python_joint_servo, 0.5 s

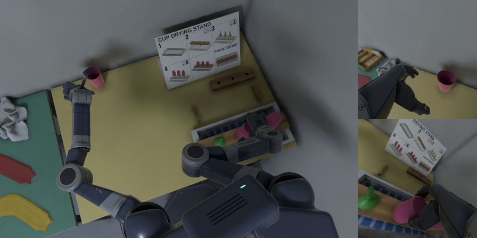R joints -51 76 115 129 -25 -76 -90, 385 -258 966, 0 -1 -100, 100 -4 0, 53, tips 15 13 125, 23 81 126, 6 80 125, -10 43 56, -22 42 51. L joints 46 79 -87 50 50 -53 80, 704 445 1006, 30 -19 -94, -54 -84 1, 88, tips 15 5 125, 24 -98 125, 6 -98 125, -10 -40 66, -21 -39 59. Torso joints 660. Base. Camera 107 113 2173, 30 -6 -95, -20 -98 0
right.servo_j([-0.885, 1.332, 2.016, 2.247, -0.438, -1.332, -1.566])
right.gripper.move(0.053)
right.move_thumb(0.015, 0.013, 0.125)
right.move_index(0.023, 0.081, 0.126)
right.move_middle(0.006, 0.080, 0.125)
right.move_ring(-0.010, 0.043, 0.056)
right.move_little(-0.022, 0.042, 0.051)
left.servo_j([0.804, 1.370, -1.516, 0.869, 0.872, -0.928, 1.389])
left.gripper.move(0.088)
left.move_thumb(0.015, 0.005, 0.125)
left.move_index(0.024, -0.098, 0.125)
left.move_middle(0.006, -0.098, 0.125)
left.move_ring(-0.010, -0.040, 0.066)
left.move_little(-0.021, -0.039, 0.059)
torso.move(0.660)
base.move(0.000, 0.000, 0.000)

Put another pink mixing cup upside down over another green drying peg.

right.servo_j([-0.886, 1.335, 2.011, 2.246, -0.444, -1.331, -1.563])
right.gripper.move(0.069)
right.move_thumb(0.015, 0.004, 0.125)
right.move_index(0.024, 0.089, 0.126)
right.move_middle(0.006, 0.088, 0.125)
right.move_ring(-0.010, 0.042, 0.059)
right.move_little(-0.021, 0.040, 0.054)
left.move_index(0.024, -0.099, 0.125)
left.move_ring(-0.010, -0.040, 0.065)
